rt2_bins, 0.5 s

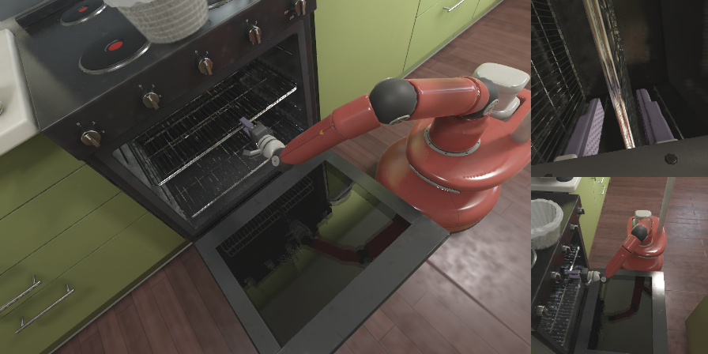R 549 -511 581, -7 -100 0, 0 0 100, 37. Camera 838 149 1243, -23 -53 -81, -73 65 -21

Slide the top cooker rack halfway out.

0 127 114 128 128 128 128 190
